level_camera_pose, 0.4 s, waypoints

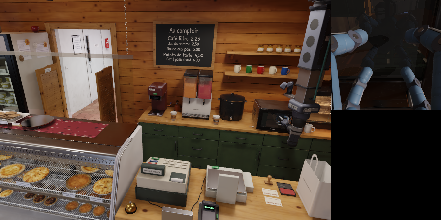R 1397 1046 2373, 13 1 99, 72 -69 -9, 69, tips 0 -43 147, 44 0 147, 2 42 146, -41 0 146. Base. Camera 2126, 0 37 93, 100 -1 0
R849761843513501599572431491069t500500500i500500500m500500500r500500500 B500500500

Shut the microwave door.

R852763848509502600571430494071m498502502r497501500
